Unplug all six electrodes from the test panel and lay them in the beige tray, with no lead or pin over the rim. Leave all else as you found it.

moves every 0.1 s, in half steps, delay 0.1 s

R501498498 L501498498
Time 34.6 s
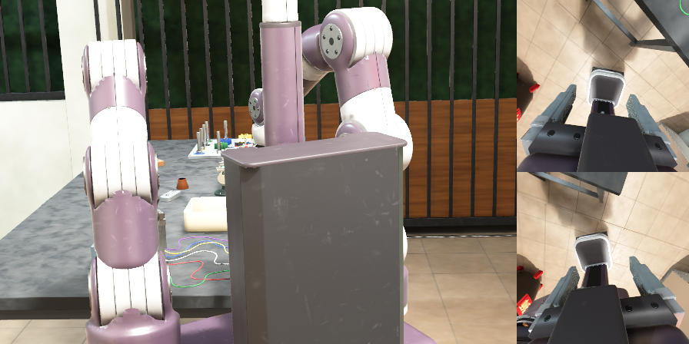C513 R501611625500600500591500541094e534520574 L436622620500600500592500540094e445528563

R501494498 L501494498
R500484497e500486500 L500484500e500486500
R500470497e499470502 L498470499e499470502
R500458500e499458502 L500458497e500458500
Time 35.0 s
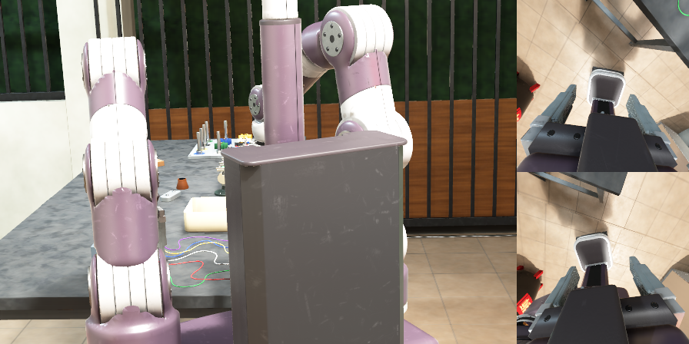C513 R501608625500600499591500541094e534517574 L436618620500600500592500540094e445525563

R500448500e501456498 L501448498e501456496
R500446497e503452497 L501446498e501454496
R500450497e501452498 L501450498e501454498
R501456498e500456500 L500456497e500456500
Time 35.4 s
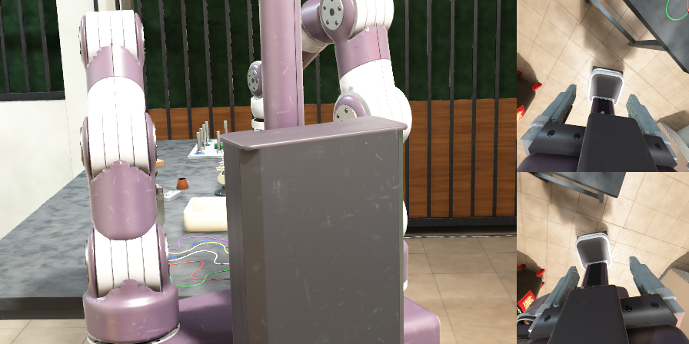C513 R501598625500600500591500541094e534510573 L436609620500600500592500540094e445517562

R501458498e500458500 L500458497e500458500
R501456498e500458500 L501456498e500458500
R500456497e500456500 L500454500e500456500
R500458497e499458502 L500458497e499456502
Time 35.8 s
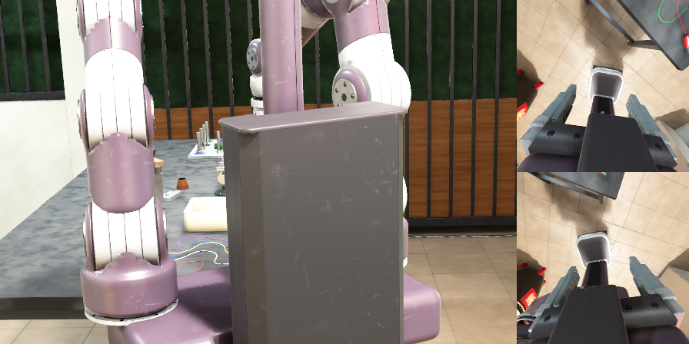C513 R501589625500600499591500541094e534500573 L436599620500600500592500540094e445508562

R500458500e500458500 L500458497e500456500
R500458500e500460500 L501458498e500458500
R501466498e499462502 L501466498e499462504
R500478497e497470503 L501480498e499472507
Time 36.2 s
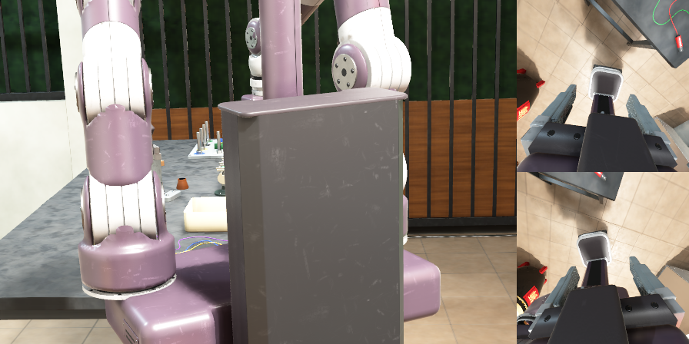C513 R501580625500600499591500541094e534491573 L436590620500600500592500540094e445498562

hold
hold
R501498498
hold
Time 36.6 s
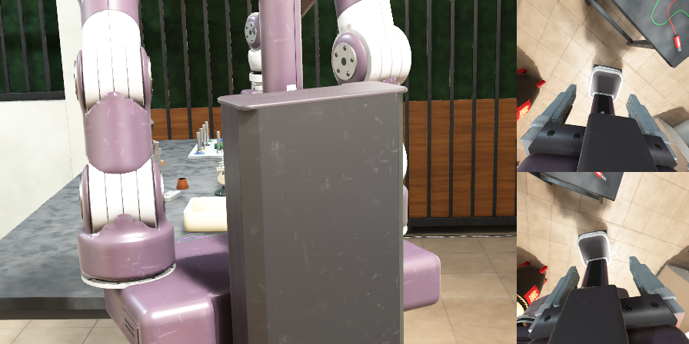C513 R501579625500600499591500541094e534488574 L436589620500600499592500540094e445495563

hold
hold
B500497503
B500492507
B499488511
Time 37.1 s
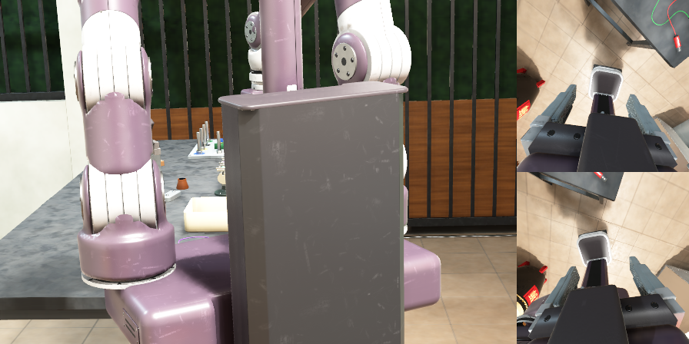C513 R501578625500600500591500542094e534488574 L436589620500600500591500541094e445495563

B499484514
B499479518
B499475522
B499472526
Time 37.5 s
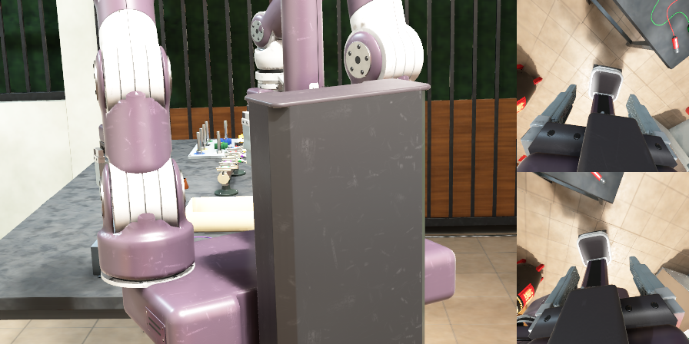C513 R504578628500600500589500546094e539488578 L440589620500600500589500545094e451495563

B499468529
B498464533
B498460536
B499456539
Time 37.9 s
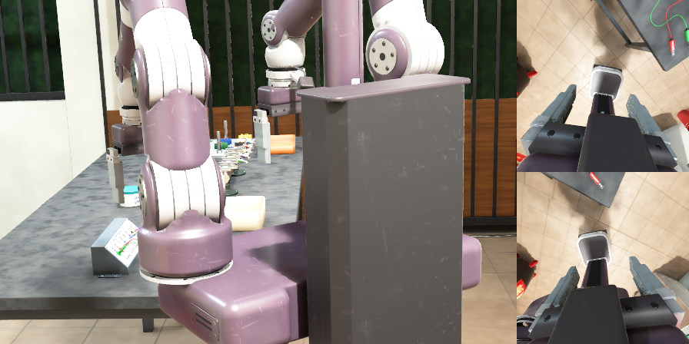C513 R509578634500600499584500554094e548488587 L446589619500600500585500553094e461495564

B499453542
B499450545
L500498500 B499446548
B499443551
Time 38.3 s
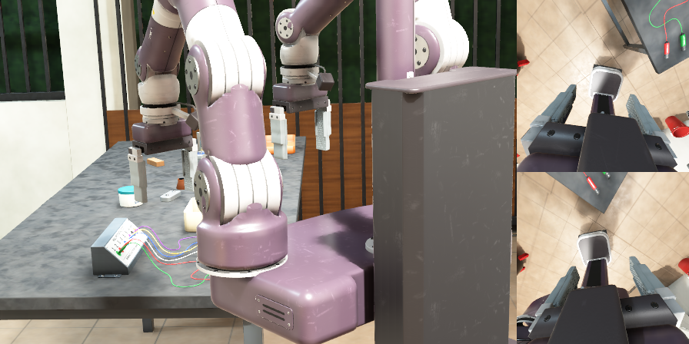C513 R516578643500600500577500564094e560488600 L455589620500600500577500564094e477495567

B499441554
B499439555
B499435558
B500433560
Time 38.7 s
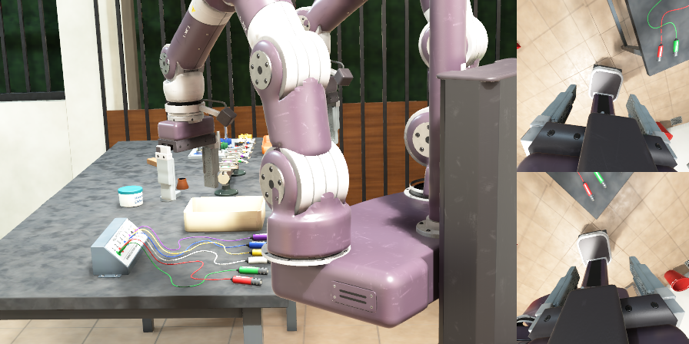C513 R522578655500600500565500576094e572488620 L466589623500600500566500575094e495495574

B500431562
B499430563
B499428565
B500426566
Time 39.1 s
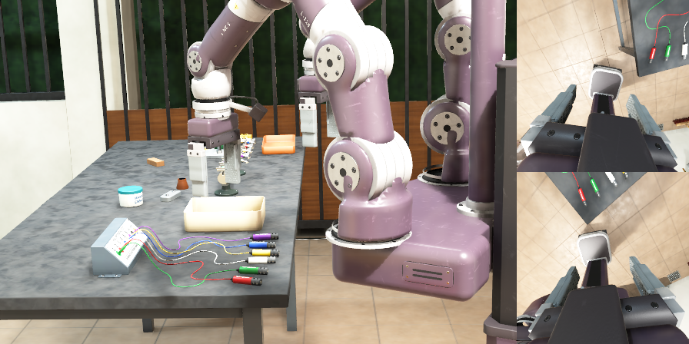C513 R527578670500600500550500587094e582488645 L478589628500600500551500586094e515495585

B500426567
B500425568
L499500502 B500425568
B500423569
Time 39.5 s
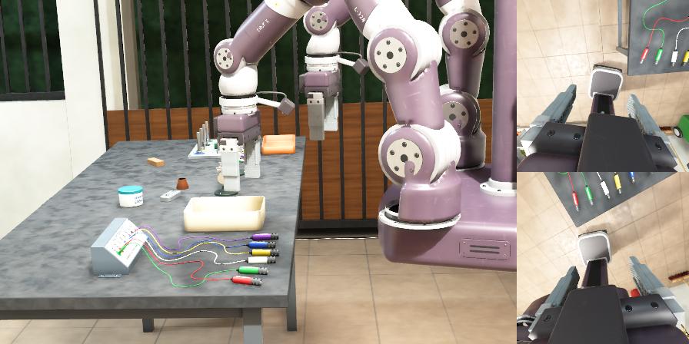C513 R529578687500600500531500595094e588488673 L489589636500600500532500595094e534495601

B500423569
B500424568
B500424568
B500424568
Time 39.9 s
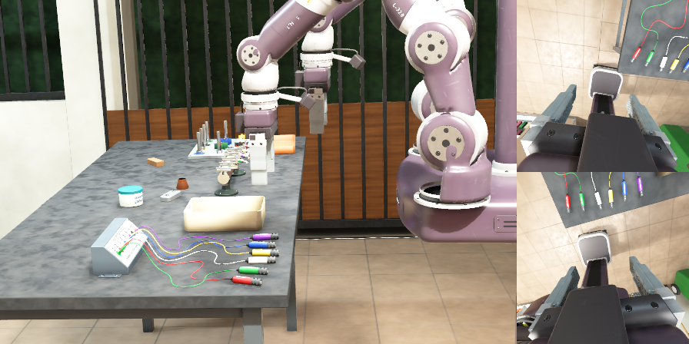C513 R527578705500600500511500599094e588488703 L498589647500600500512500599094e550495622

B500425568
B500427566
B499428565
B499429563
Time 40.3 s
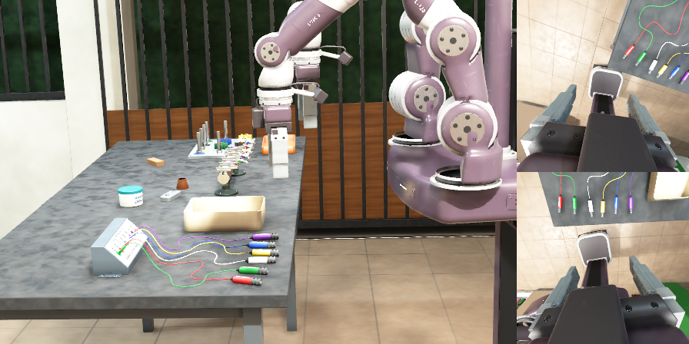C513 R522578721500600500491500600094e581488732 L505589658500600500492500600094e561495645

B500431562
B500433560
B499436558
B499438556
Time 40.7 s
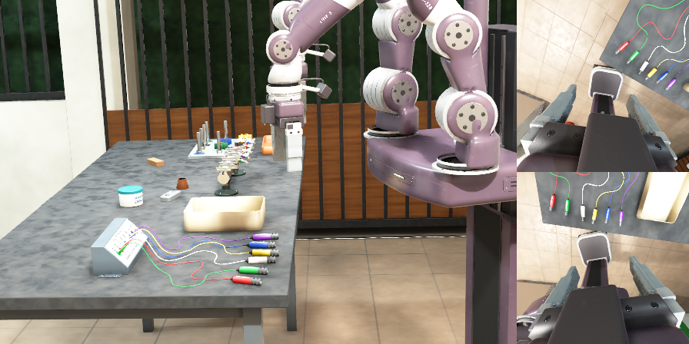C513 R514578735500600500473500596094e571488757 L509589670500600500473500596094e567495668

B499440554
B499442552
B499446549
B499449546
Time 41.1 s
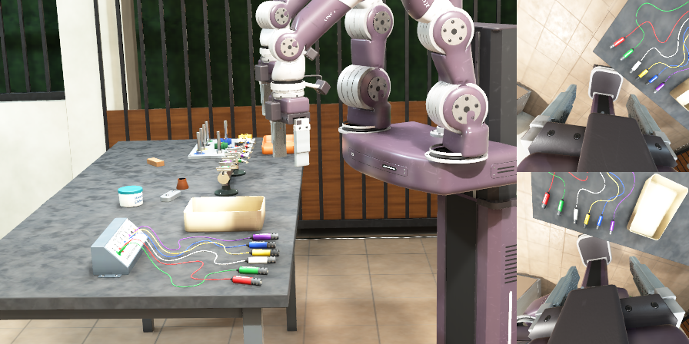C513 R504578747501600500456500590094e554488781 L512589682500600500457500590094e568495692

B499453543
B499456540
B499459537
B499463533
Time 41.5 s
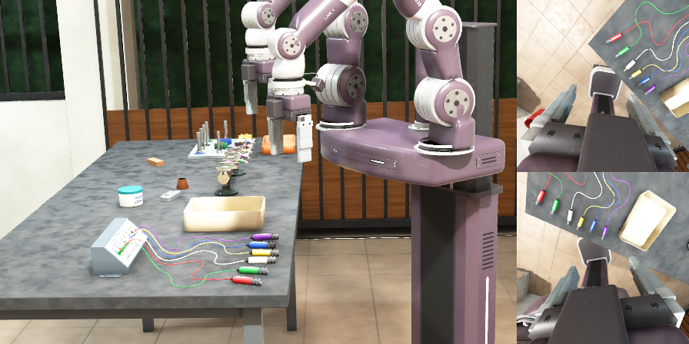C513 R498578753501600500446500584094e545488791 L512589689500600500447500585094e567495704

B499467530
B499471526
B499474523
B499479519
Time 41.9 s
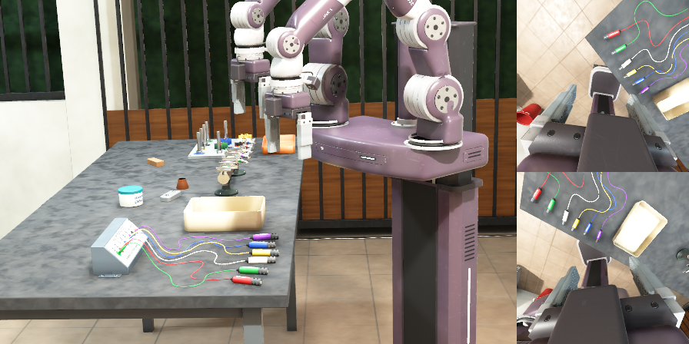C513 R491578757501600500439501580094e535488800 L511589695500600500440500580094e565495715

B499483515
B499487511
B499491508
hold
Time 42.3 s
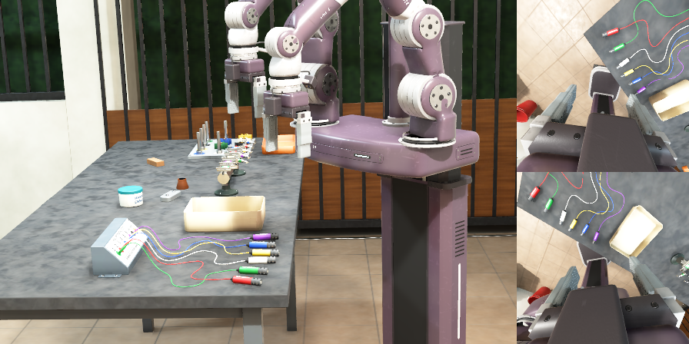C513 R488578759501600500436501577094e529488805 L510589699501600500436500577094e563495722

hold
hold
hold
hold
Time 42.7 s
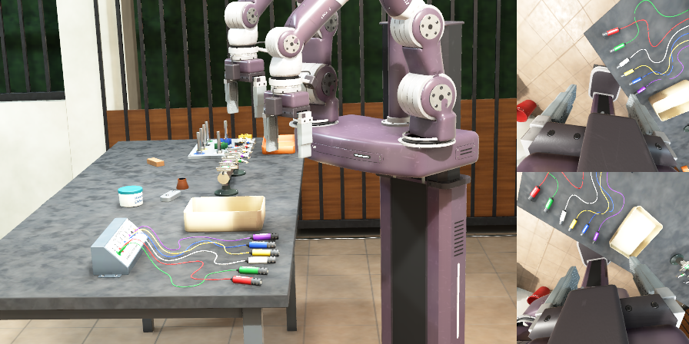C513 R489578759501600500436500577094e529488805 L511589698500600500436500577094e563495722

hold
R487508497499504502494 L499506514500504500496
R469518490498510506480 L496516527499508502485
R444532483497516510500 L490530546499512502500
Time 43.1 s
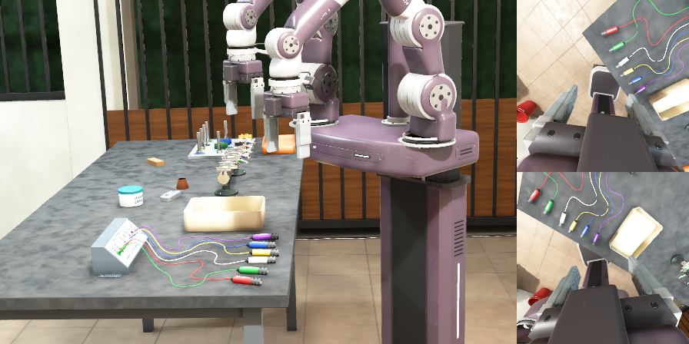C513 R485580758499600499439500579074e527488802 L510591701500600500439500579079e563495723

R425544475497522513486 L485542563500518503490
R415550474496526515500 L483548571499522504500
R411552473495526516486 L485550575499522504489
R411554473495526516500 L486552577500522503500
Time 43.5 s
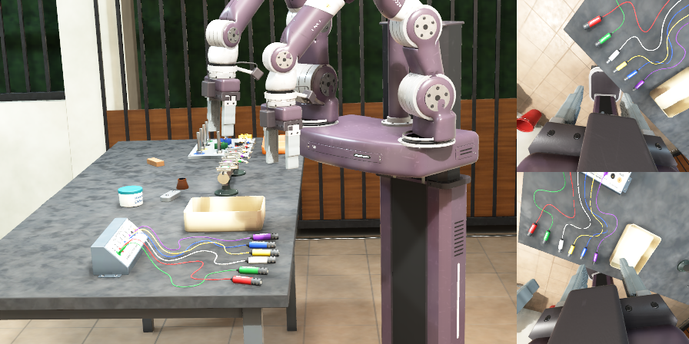C513 R470590753491600498452497587047e518490794 L507600713498600499449500586059e559497726

R413556473493526518488 L485552575500522503491
R412556472495528519500 L486554574501522506500
R413556473495528519489 L486556574501522506492
R415556474493526518500 L486556574502522504500
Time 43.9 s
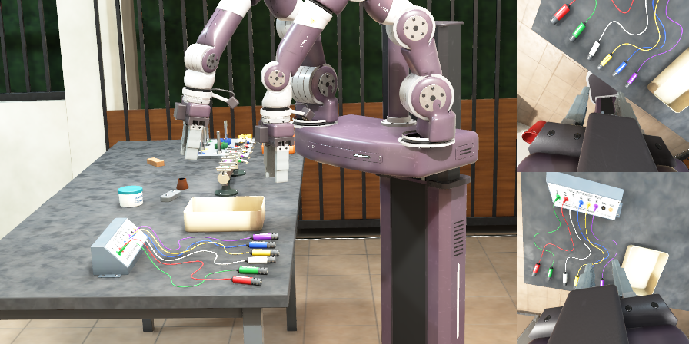C513 R451602747480598498471496595023e503498784 L504612729496600498464500593041e552501732

R418560474493526518496 L486558571500522503497
R425560478495526516500 L487558564499520504500
R436560481495522516500e452554461 L491558555501518506500
R447558483496520515500e458554466 L493558546502516504500
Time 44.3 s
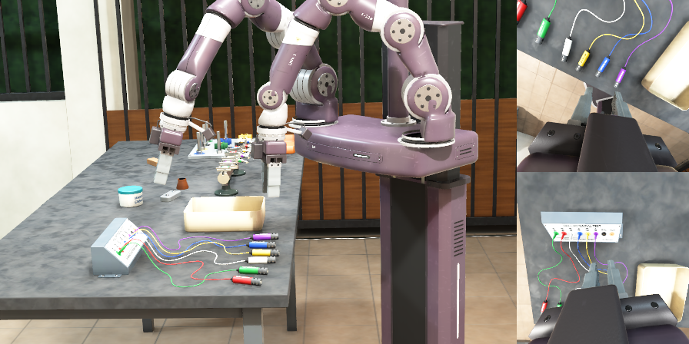C513 R434616742470595500490497599019e491509775 L500624744494600498478501598038e543509740

R457558486497518513500e466554469 L494558536500516503500
R463556488496516512500 L495556532500514503500
R469552488496514512500 L496550527502512504500
R478540492498510509500 L499540520500508503500
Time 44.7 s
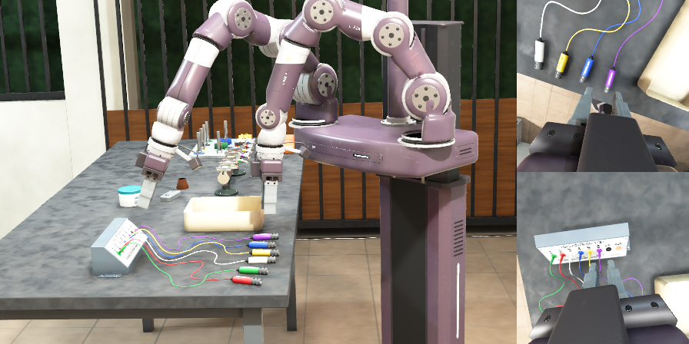C513 R425629740463593502503499600019e482521768 L498637751493600498489501599038e536518745

R487526494498506506500 L500526513500506503500
R495510496 L502512507
hold
hold
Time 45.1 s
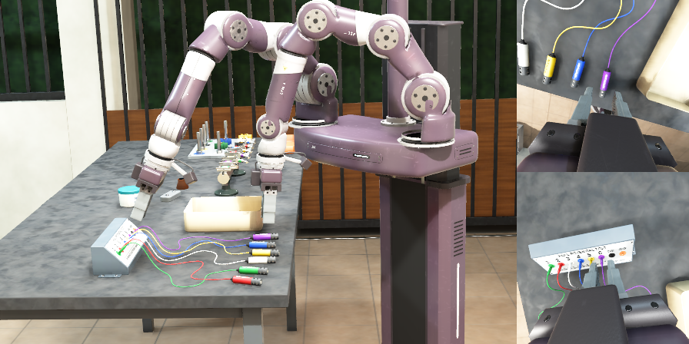C513 R422634739460592503507500600019e480528766 L498642754491600499493501600038e533523748

R503498500
hold
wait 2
R503496500
hold
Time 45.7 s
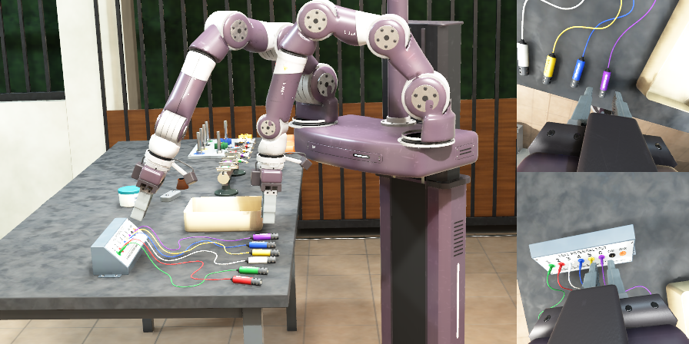C513 R422634739460591503507500600019e480528766 L498642754491600499493500600038e533523748

hold
L503498500
hold
R503506500 L500508500
R501524496502500501500 L495524503500502500500
R495536496 L495538503501504498500
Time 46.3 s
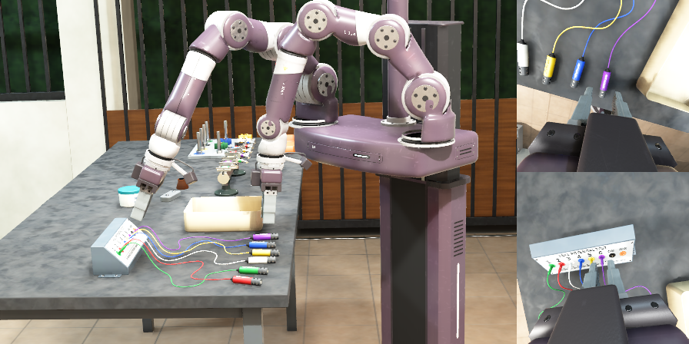C513 R422635739460591503507500600019e479530765 L498644754491600499493500600038e531525748

R491542498 L499544502
R490536500 L503538500
R494524501 L504526501
R499514502 L504516501500500503490
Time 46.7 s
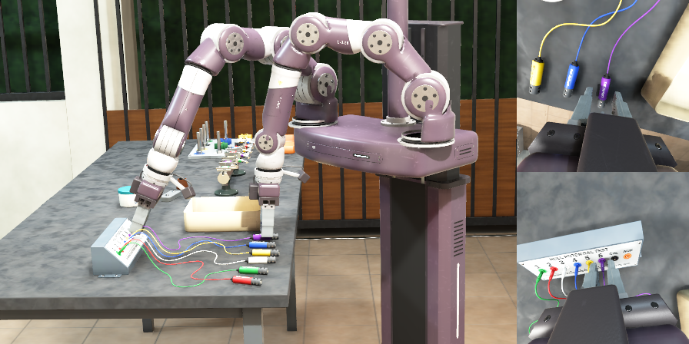C513 R420643738460591503507500600019e477535764 L497652754492600500494500600038e528531749

R500504500 L503508500
R500500500
hold
hold
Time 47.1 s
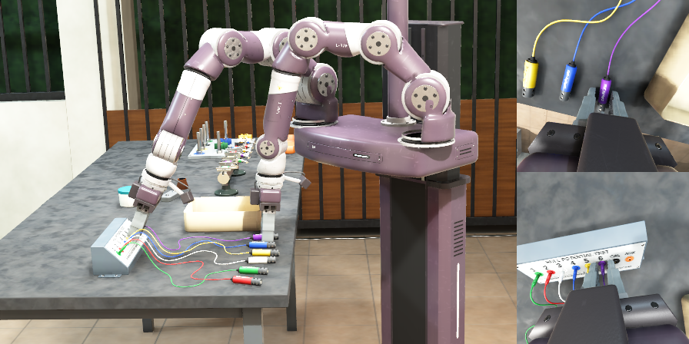C513 R419645738459591503507500600019e476538764 L497654754491600500494500600028e527533749

R503498500500500500481 L502498501500500500480
hold
hold
hold
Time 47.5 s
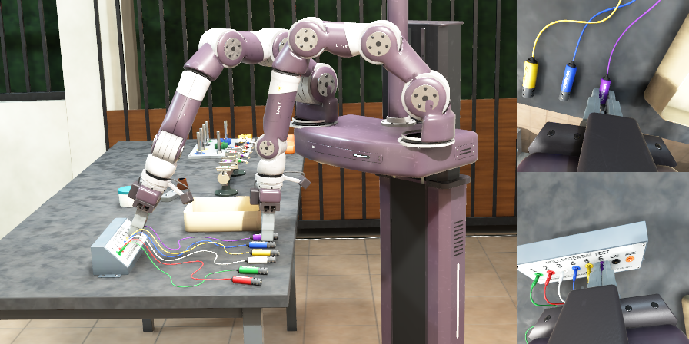C513 R419645738459591503507500600005e476538763 L497654754492600500494500600015e527533749

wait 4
R503498503
hold
hold
R509494502 L503490500
R514488501 L503478500
R523478501 L502466501500502500500
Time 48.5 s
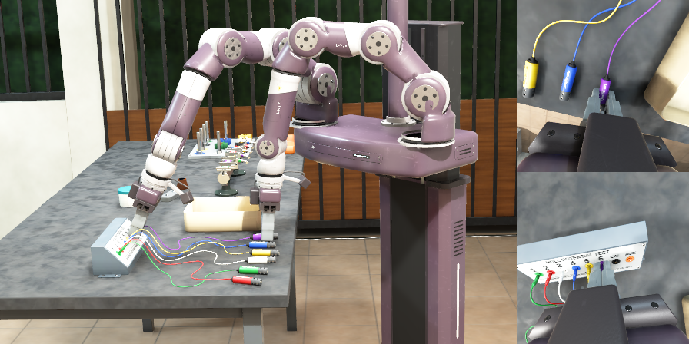C513 R419645738459591503507500600005e477537764 L497653754491600500494500600015e528531749

R533468501 L502454501500508500500
R533454507498500499500 L498438506502518501500
R531442512498498496500 L494426508502528501500
R526436522495496493500 L491422508502534501500
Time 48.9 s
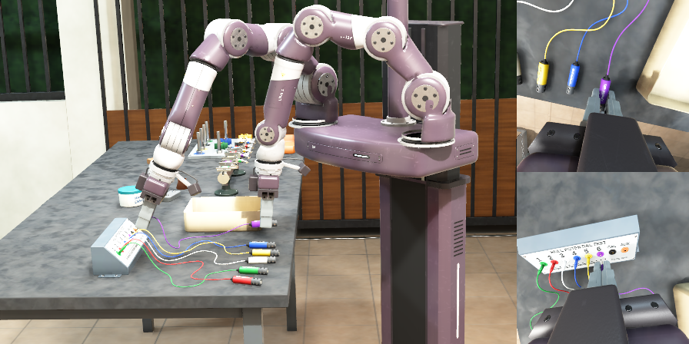C513 R424639739459591502507500600005e480531765 L496644755491600501501499600015e531524748

R524434527495496491500 L490426510500534500500
R523434532495494491500 L490430510502536501500
R523436535495494491500 L491436511502536501500
R522440536495494488500 L490440510502536501500
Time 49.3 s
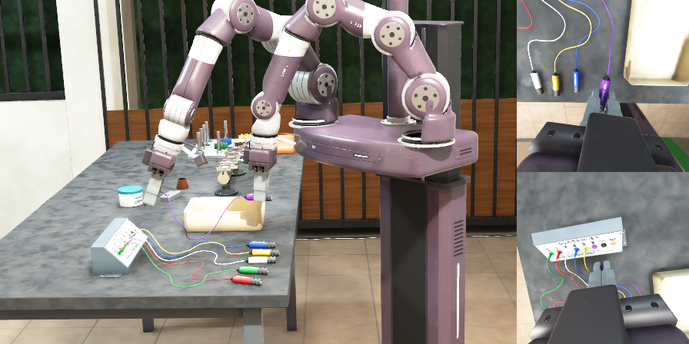C513 R430624745465594497503505600005e486513775 L494626757490599505530498595015e540512746

R522442536495494488500 L488442511502536501500
R522448539493494489500 L488450511502536501500
R524456540493494489500 L491458511500536503500
R525466539493494489500 L490466512502536504500
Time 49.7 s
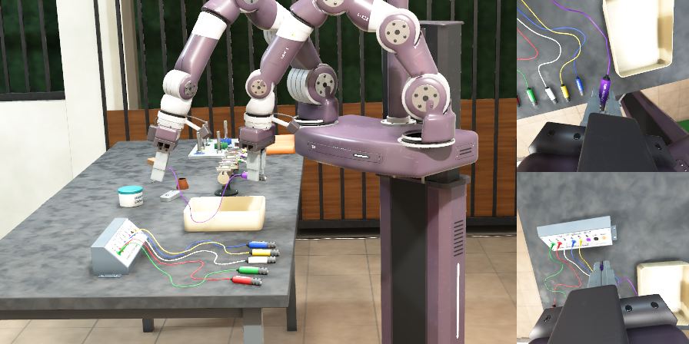C513 R433613752472596491500509600005e489506782 L491616759491599508552497585015e543508745

R528476538495494488500 L490474512503536503500
R530482540495492488500 L488480511502534501500
R528486541493492489500 L487484513502534501500
R528488541493494489500 L489486514502536501500
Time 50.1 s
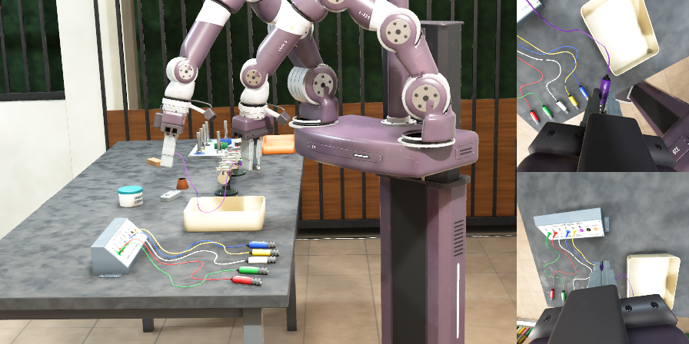C513 R439608762481597485495515599005e493500791 L488609762493599512575497566015e543507745

R531490541493494489500 L489486514503536503500
R533490542493494489500 L487488515503536503500
R531490541495494491500 L487490515502534504500
R530490542495494491500 L486490514502534504500
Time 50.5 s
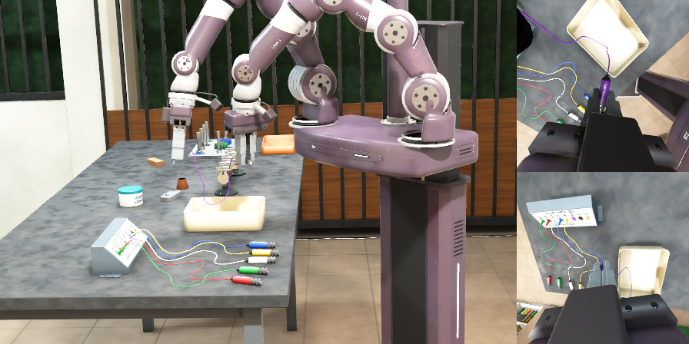C513 R445606770488597479492520598005e496498796 L486607765495599515589497546015e542508745

R531492544495494488500 L486488514502536501500
R531492544495494488500 L487490515502536501500
R531494544495494491500 L487490515503536503500
R531494541495494491500 L489492514503534503500
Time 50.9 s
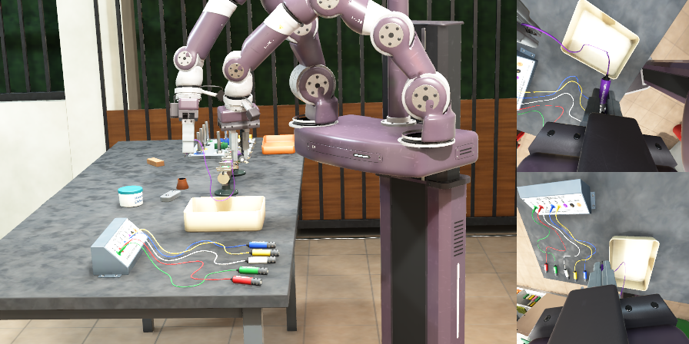C513 R451604780498596473489526596005e499496804 L482605769498598518598498517015e538511746

R530492540495494491500 L487492513502532504500
R525494533496496492500 L491494511500526503500
R518496522499498494500 L494494508502518501500
R510498510500498497500
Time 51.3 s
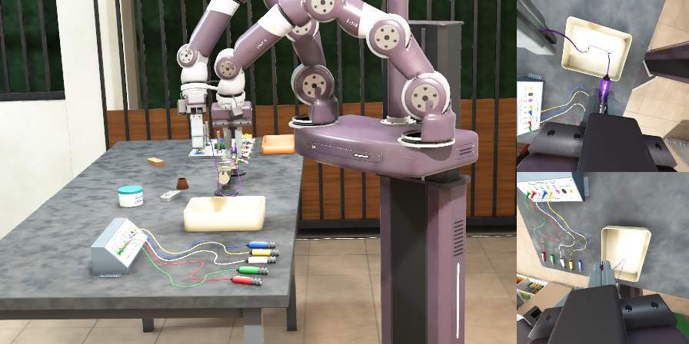C513 R456603788504595470487531594005e499495807 L479604771501598519600500497015e537513747

hold
R503498500
hold
hold
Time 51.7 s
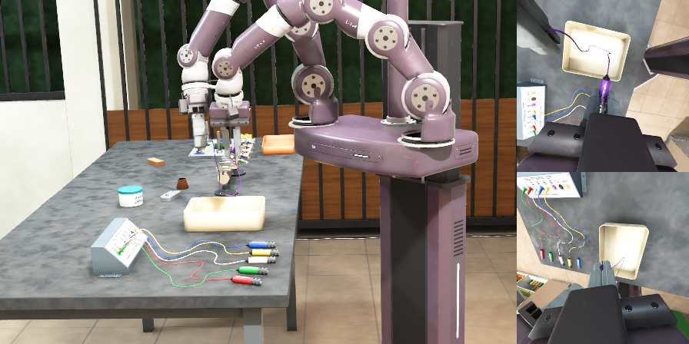C513 R457603789505595469487531594005e499495808 L479604772501598520600500493015e536513747

hold
R503500500 L504500501
R502512501 L506514505500502500500
R500528503501500498500 L508530512
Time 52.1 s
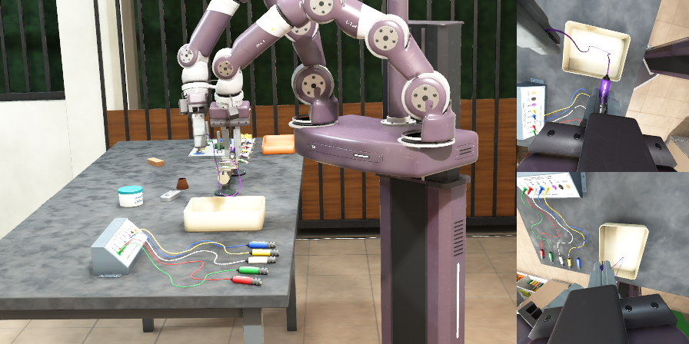C513 R457604789505595469487531594005e498496808 L479604772501598520600500493015e536514748

R499550507 L512552520
R497566510 L518572525
R497574510 L518580528502500501500
R498576512 L521580528
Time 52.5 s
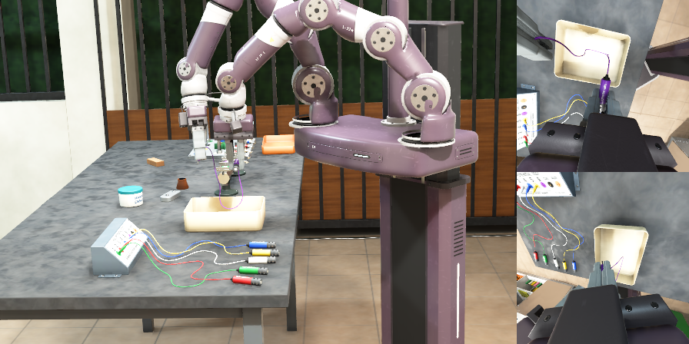C513 R456614790507595470487531594005e491500808 L481615776502598520600499492015e533518750

R500578513 L521580528503500503500
R501582514 L523584526504500501500
R501584508e444562508 L517582517
R502584504e444568506 L509578508
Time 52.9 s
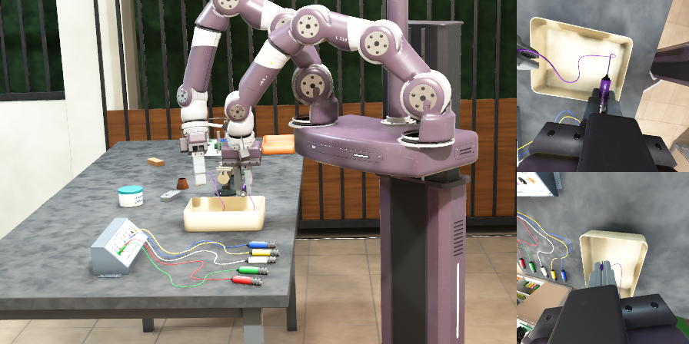C513 R456631793507595470487531594005e479512810 L484633782502598521600500492015e529527755

R502576501e461564504 L506568502e486532507
R502564501 L504556498
R503544500 L507540498
R503526500 L507524498
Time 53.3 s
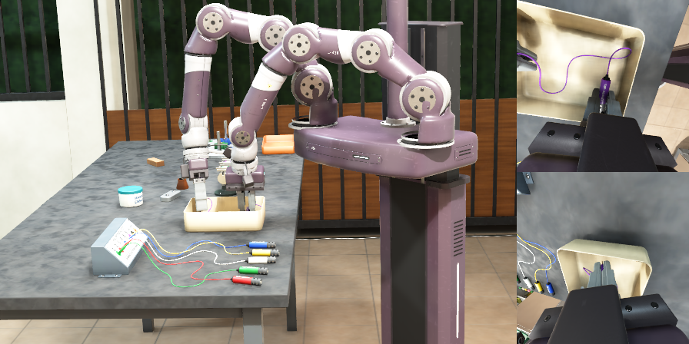C513 R455648794507595470487531594005e470526811 L485648783502598522600500492015e524537757

R503512500 L506510499
hold
hold
hold
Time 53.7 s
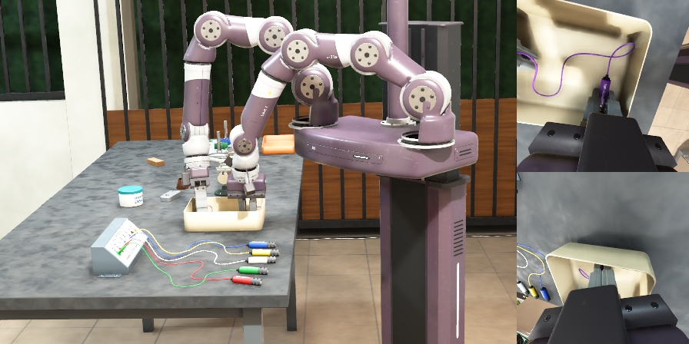C513 R456652794506595470487530594005e468529811 L486652783502598522600500492015e524540757

hold
hold
hold
R501498498
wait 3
R503496500500500500514 L503498500500500500510
L503498500500500500507
R503498500
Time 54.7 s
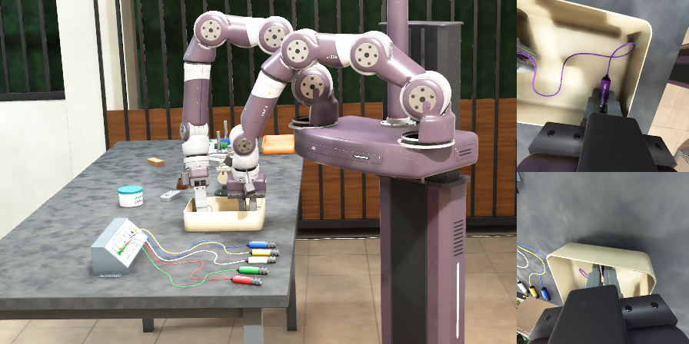C513 R455652793506595470487530594019e468529811 L486652783502598522600500492023e524540757

hold
R503488500 L503488500
R503470500 L501470498
R501448498 L503450497500498500500
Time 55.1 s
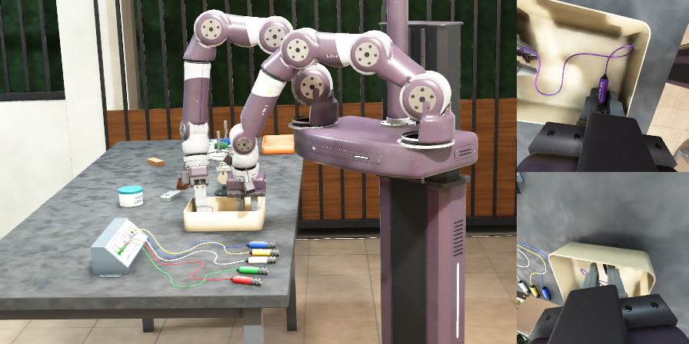C513 R456651793506595470488530594019e469528811 L486650783502598522600500492022e524539757

R501432498 L503436497
R501432493 L504440495500494500500
R497446485500500500500 L504460493498492499500
R487460469502502501500 L505476481498486499503
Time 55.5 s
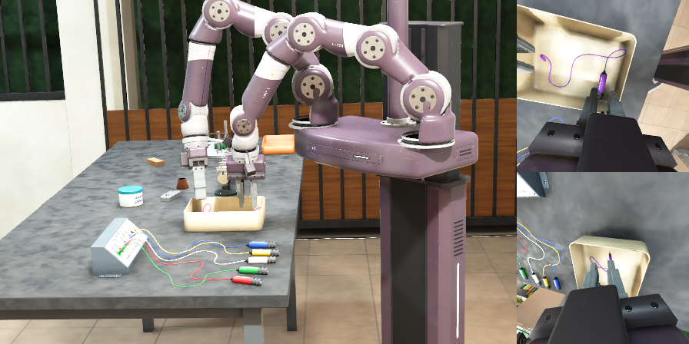C513 R455638792505595470487530595019e474518810 L486638782501598522600500496022e527530756

R475468446505504504500 L508484465498478499500
R467470427508506506500 L512488450497472497505
R462472417508506506500 L514490442497466497500
R460476416508508506500 L514492439497464497500
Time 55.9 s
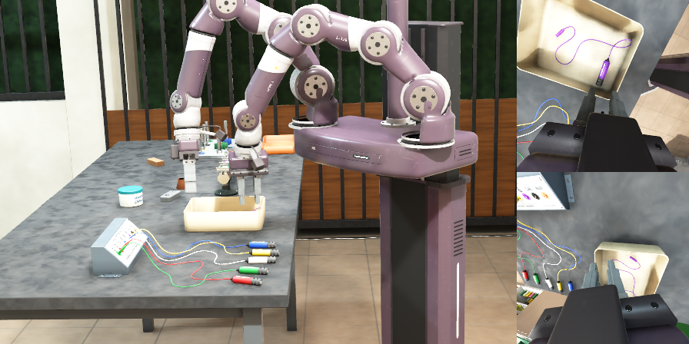C513 R448630778501597475490525596019e478512798 L488635772498598520599499517028e530524750

R461480419508508506500 L514494439497464497500
R461484424506508508500 L515494440497464497505
R464488430508506509500 L514494439497464497500
R469490436508506509500 L514494439496464499500
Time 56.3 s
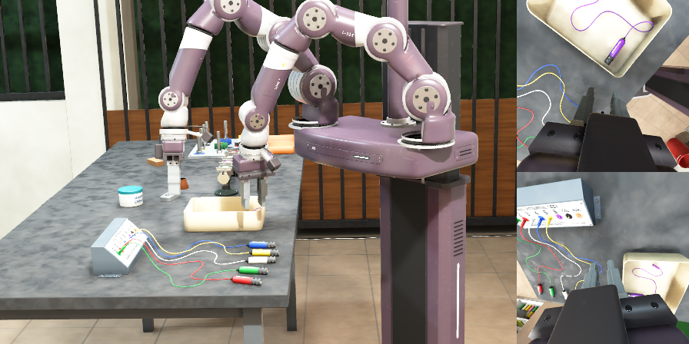C513 R440628763496598481494519598019e478512789 L490634761495598518592497540033e531521745

R473492444505506509500 L515496440494464498500
R477494453505506509500 L516496443495464496504
R477498458505506509500 L514496445497464497500
R480502461507506511500 L511496445497464497500
